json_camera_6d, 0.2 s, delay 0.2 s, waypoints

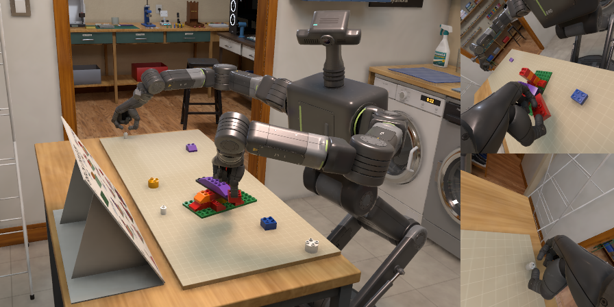R -393 -87 1879, -4 93 35, -97 -12 21, 9, tips 18 30 106, 18 64 108, 6 43 74, -10 40 66, -21 39 59. L 8 102 1240, -5 94 35, 2 35 -94, 8, tips 18 -31 106, 18 -62 108, 6 -44 66, -10 -41 59, -22 -41 53. Base. Camera 642, 4 -93 -35
{"right": {"position": [-0.393, -0.087, 1.879], "rotation": [-0.240, 0.333, -0.912, -0.970, -0.122, 0.210], "gripper": 0.009, "thumb": [0.018, 0.030, 0.106], "index": [0.018, 0.064, 0.108], "middle": [0.006, 0.043, 0.074], "ring": [-0.010, 0.040, 0.066], "little": [-0.021, 0.039, 0.059]}, "left": {"position": [0.008, 0.102, 1.240], "rotation": [0.999, 0.040, 0.032, 0.016, 0.349, -0.937], "gripper": 0.008, "thumb": [0.018, -0.031, 0.106], "index": [0.018, -0.062, 0.108], "middle": [0.006, -0.044, 0.066], "ring": [-0.010, -0.041, 0.059], "little": [-0.022, -0.041, 0.053]}, "base": [0.000, 0.000, 0.000]}

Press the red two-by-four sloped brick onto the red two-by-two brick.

{"right": {"position": [-0.393, -0.087, 1.879], "rotation": [-0.239, 0.333, -0.912, -0.970, -0.122, 0.210], "gripper": 0.009, "thumb": [0.017, 0.029, 0.106], "index": [0.018, 0.064, 0.108], "middle": [0.006, 0.043, 0.074], "ring": [-0.010, 0.040, 0.066], "little": [-0.021, 0.039, 0.060]}, "left": {"position": [0.007, 0.051, 1.295], "rotation": [0.905, 0.187, -0.383, -0.424, 0.297, -0.856], "gripper": 0.000, "thumb": [0.018, -0.033, 0.105], "index": [0.019, -0.058, 0.106], "middle": [0.006, -0.044, 0.066], "ring": [-0.010, -0.040, 0.059], "little": [-0.021, -0.041, 0.053]}, "base": [0.000, 0.000, 0.001]}
